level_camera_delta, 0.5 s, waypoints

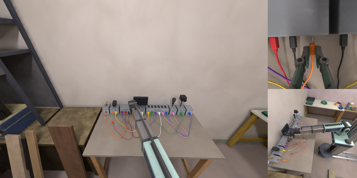R -14 799 786, 1 95 33, 100 0 -2, 13. Base. Camera 1691, 0 50 86, 100 0 0

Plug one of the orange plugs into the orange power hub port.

R500500523500500500487 B500500500
